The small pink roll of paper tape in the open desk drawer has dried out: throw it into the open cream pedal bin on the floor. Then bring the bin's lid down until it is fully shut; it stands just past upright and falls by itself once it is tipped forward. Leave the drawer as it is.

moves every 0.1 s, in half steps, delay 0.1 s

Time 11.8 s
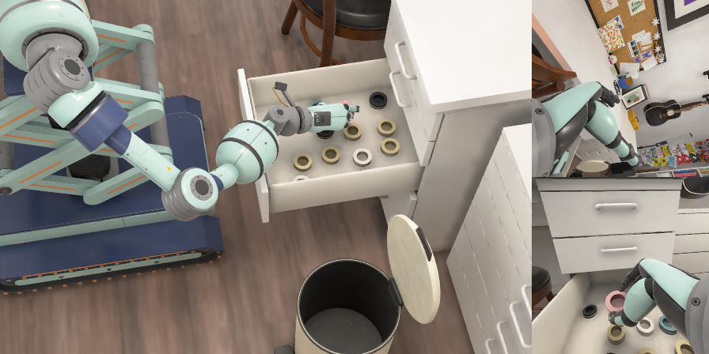C561 R541922528544570556590466472027t515517624i516573625m506545563r490543556e450874447 L503804576542484411411476462096t515512623i521394624m504394625r487393622e430882624

R481452402491506475500
R483460399486504475500e461484441
R485466395483504476500e464476445
R487474391482506479500e465476450
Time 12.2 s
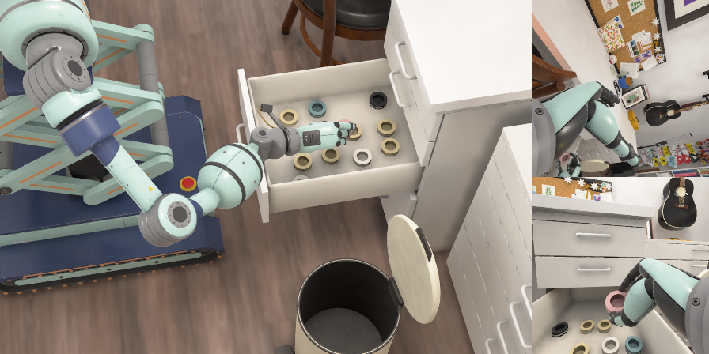C561 R538911504560564547579445473027t515517624i516573625m506545563r490543556e438869427 L503804576542484411411476462096t515512623i521394624m504394625r487393622e430882624

R487480391479506480500e465476455
R487490391477504483500e468476458
R489494392474504484500e471476465
R490504391472506485500e475480474
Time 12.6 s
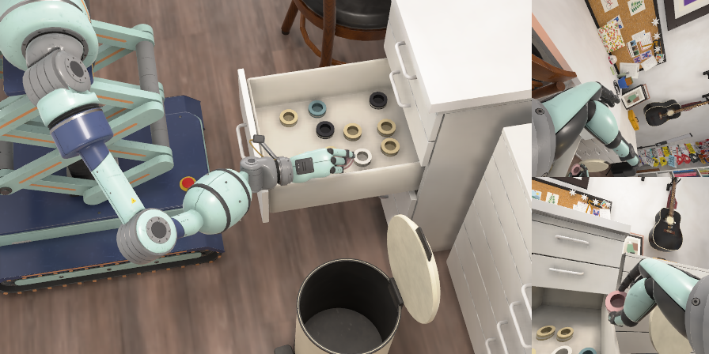C561 R536908483569563536572433480027t515517624i516573625m506545563r490543556e431864419 L503805576542484411411476462096t515512623i521394624m504394625r487393622e430882624

R491512392471508487500e479482480
R493522393469508490500e487486486
R495532398467510494500
R496542401464512495500
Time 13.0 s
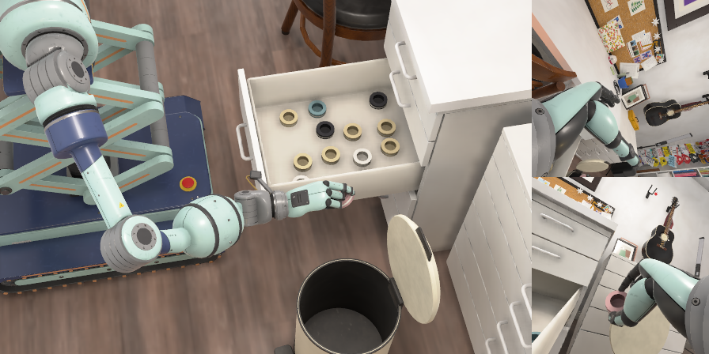C561 R534912460575563518565424493027t515517624i516573625m506545563r490543556e425858412 L503804576542484411411476462096t515512623i521394624m504394625r487393622e430882624

R496550405465512498500
R495558411465512498500
R495566416464512499500
R492576426468512501500
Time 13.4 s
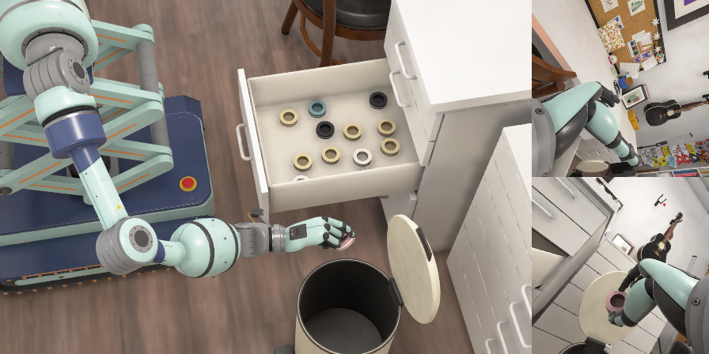C561 R534925437577563492564423509027t515517624i516573625m506545563r490543556e423861412 L503804576542484411411476462096t515512623i521394624m504394625r487393622e430882624

R491584432468512501500
R488592446470512502500
R487592457474510502500
R485582472480508503500e527560561
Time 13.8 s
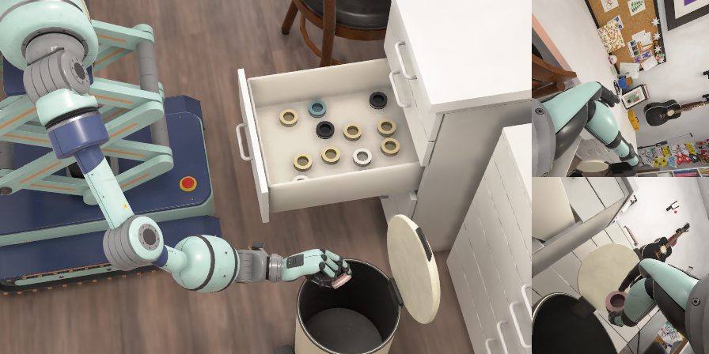C561 R532944423575560473566427520027t515517624i516573625m506545563r490543556e425872420 L503804576542484411411476462096t515512623i521394624m504394625r487393622e430882624

R486566484485506503500
R492536494
R496512500
R497498501500502500500
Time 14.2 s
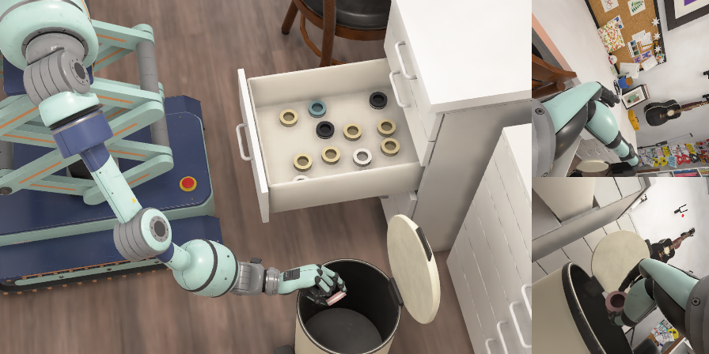C561 R530954421574559467567430524027t515517624i516573625m506545563r490543556e427877426 L503804576542484411411476462096t515512623i521394624m504394625r487393622e430882624

hold
hold
Rt502516498i501488498
Rt502511500i501492500m500499504
